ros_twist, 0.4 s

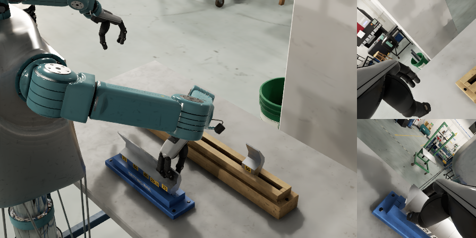R 363 -197 95, -2 -1 -100, -99 -10 2, 10, tips 15 34 124, 19 59 125, 5 60 125. L 486 356 242, 0 0 -100, -99 -12 0, 50, tips 15 -14 124, 21 -79 125, 4 -79 125. Base. Camera -308 -1203 1111, 47 68 -57, 82 -57 -1

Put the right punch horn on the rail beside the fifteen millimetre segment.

right_twist: {linear: {x: 0.000, y: -0.001, z: -0.021}, angular: {x: 0.00, y: 0.00, z: 0.00}}
right_gripper: {position: 0.000}
right_thumb: {thumb_x: 0.000, thumb_y: 0.000, thumb_z: 0.000}
right_index: {index_x: 0.000, index_y: 0.000, index_z: 0.000}
right_middle: {middle_x: 0.000, middle_y: 0.000, middle_z: 0.000}
left_twist: {linear: {x: 0.000, y: 0.000, z: 0.000}, angular: {x: 0.00, y: 0.00, z: 0.00}}
left_gripper: {position: 0.050}
left_thumb: {thumb_x: 0.000, thumb_y: 0.000, thumb_z: 0.000}
left_index: {index_x: 0.000, index_y: 0.000, index_z: 0.000}
left_middle: {middle_x: 0.000, middle_y: 0.000, middle_z: 0.000}
cmd_vel: {linear: {x: 0.000, y: 0.000}, angular: {z: 0.000}}
